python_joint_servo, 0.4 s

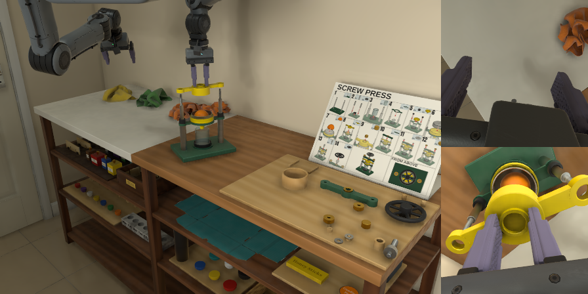R joints 76 13 -103 77 -71 -10 130, 486 -51 274, 0 0 -100, -41 91 0, 32. L joints 12 9 -2 94 3 -73 18, 608 324 320, 54 16 -83, 31 -95 2, 94. Torso joints 781. Base. Camera -896 -480 648, 89 23 -40, 24 -97 -2
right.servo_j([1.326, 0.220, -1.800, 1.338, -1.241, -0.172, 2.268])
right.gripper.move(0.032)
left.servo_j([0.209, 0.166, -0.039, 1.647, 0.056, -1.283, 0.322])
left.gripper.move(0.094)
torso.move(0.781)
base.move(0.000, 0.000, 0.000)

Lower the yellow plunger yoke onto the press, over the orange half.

right.servo_j([1.287, 0.211, -1.814, 1.291, -1.197, -0.183, 2.228])
right.gripper.move(0.001)
